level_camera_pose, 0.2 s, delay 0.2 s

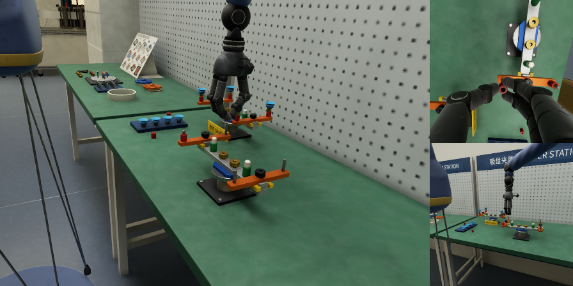R 58 270 903, 1 100 0, -86 1 -50, 5, tips 0 -15 176, 15 12 178, -15 12 178. Base. Camera 446, 2 38 92, 100 -6 0
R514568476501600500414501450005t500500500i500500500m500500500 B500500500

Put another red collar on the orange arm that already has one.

R515568476500600500414500450000t500505498i500494497m500498499
